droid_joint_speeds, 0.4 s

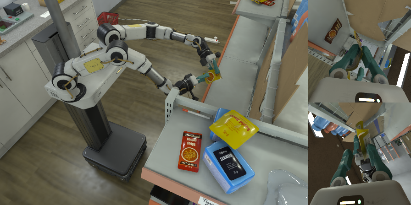R joints -34 62 -14 78 -29 -58 -39, 620 179 205, 61 79 0, -29 23 -93, 30. L joints 63 105 100 80 112 -36 48, 666 241 206, 73 -57 -37, 29 -23 93, 0. Torso joints 802. Camera 743 -625 961, -30 56 -77, 90 43 -4

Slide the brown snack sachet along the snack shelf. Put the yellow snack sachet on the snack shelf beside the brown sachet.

[0.01, -0.04, -0.01, 0.01, -0.03, 0.02, 0.03, 0.58, 0.00, 0.00, 0.00, 0.00, 0.00, 0.00, 0.00, 1.00, 0.000]
